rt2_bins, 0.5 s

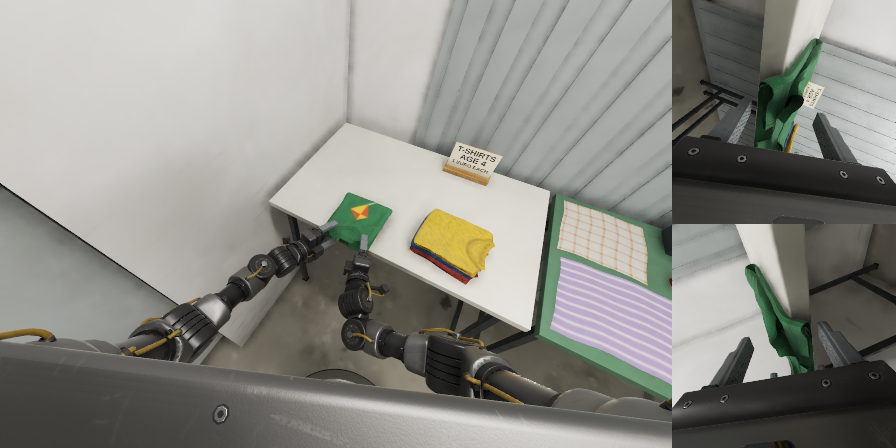R 566 -30 17, 97 -5 -24, -23 11 -97, 82. L 614 72 15, 72 -64 -25, 23 -11 97, 78. Base. Head 6 54. Camera 123 8 751, 58 6 -81, 10 -99 0

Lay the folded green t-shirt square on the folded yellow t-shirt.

0 131 128 128 128 128 128 65 130 126 128 128 128 128 73 128 128 128 128 128
